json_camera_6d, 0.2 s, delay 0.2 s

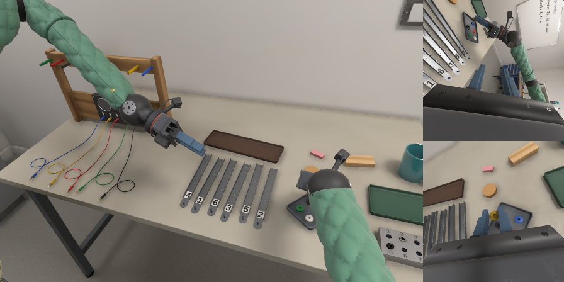R 296 116 802, 24 7 97, 93 28 -25, 21. L -31 21 742, 84 51 -20, -7 -26 -96, 36. Camera 679, -8 -79 -61
{"right": {"position": [0.296, 0.116, 0.802], "rotation": [0.289, -0.957, -0.006, 0.926, 0.281, -0.252], "gripper": 0.021}, "left": {"position": [-0.031, 0.021, 0.742], "rotation": [0.537, -0.824, 0.179, -0.072, -0.256, -0.964], "gripper": 0.036}}

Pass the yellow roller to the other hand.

{"right": {"position": [0.258, 0.110, 0.785], "rotation": [0.530, -0.842, 0.099, 0.841, 0.506, -0.191], "gripper": 0.017}, "left": {"position": [-0.013, 0.036, 0.738], "rotation": [0.538, -0.824, 0.179, -0.071, -0.256, -0.964], "gripper": 0.036}}
